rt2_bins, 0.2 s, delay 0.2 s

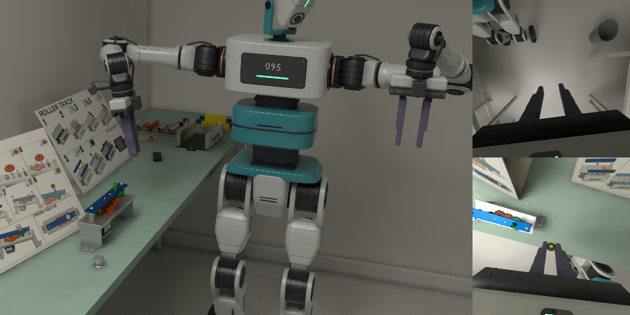R 360 -365 184, -2 18 -98, -99 -14 -1, 21. L 401 405 319, 0 0 -100, -4 100 0, 40. Base. Camera 1782 296 719, -92 -22 -33, -25 97 4

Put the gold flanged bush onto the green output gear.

0 128 128 128 128 128 128 255 128 128 128 128 128 128 176 167 128 128
